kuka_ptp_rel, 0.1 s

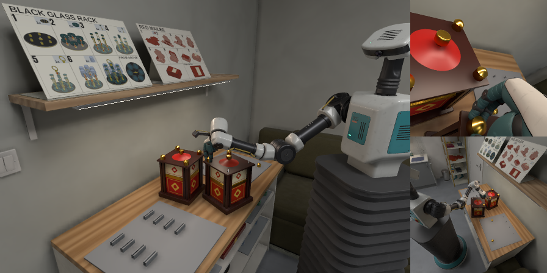R joints 49 -3 62 -40 -103 74, 592 -311 236, 0 0 -100, 10 -100 0, 15, tips 9 32 123, 24 60 124, 6 64 125, -10 42 57, -22 41 52. Torso joints 443. Base. Camera 775 729 724, -15 -93 -33, -99 15 0

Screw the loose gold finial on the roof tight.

PTP_REL {A1 -0.47, A2 0.02, A3 0.91, A4 0.09, A5 0.39, A6 -0.97}
GRIP(1.3)
SET_thumb({thumb_x -6.2, thumb_y -9.2, thumb_z 3.0})
SET_index({index_x 1.0, index_y 3.6, index_z 1.1})
SET_middle({middle_x 0.4, middle_y 6.9, middle_z 2.9})
SET_little({little_x -0.4, little_y -1.3, little_z 0.1})
